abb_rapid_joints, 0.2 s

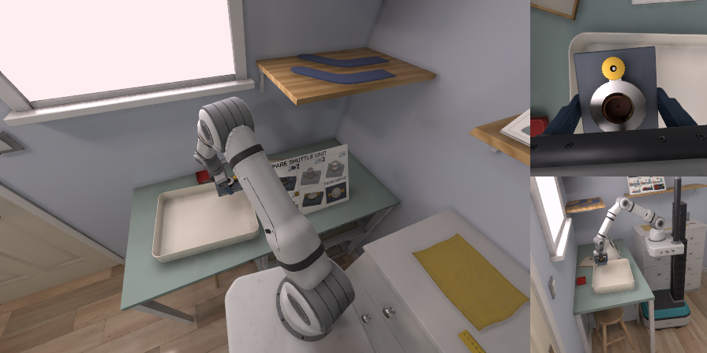R joints -23 49 93 -22 44 121, 611 166 120, 4 -27 -96, -99 -15 0, 90. Torso joints 598. Base. Head -14 48. Camera 3 132 828, 65 -16 -74, -24 -97 0
MoveAbsJ [-22.7,48.8,93.0,-22.2,44.1,121.1], vmax, fine, tool0;
g_MoveTo 89.8;
Set_torso [598.2];
Set_base [0.0,0.0,0.0];
Set_head [-13.9,48.0];

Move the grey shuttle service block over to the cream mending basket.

MoveAbsJ [-27.0,47.7,95.9,-22.2,43.5,125.7], vmax, fine, tool0;
g_MoveTo 75.1;
Set_base [0.1,0.0,0.0];
Set_head [-13.8,47.9];
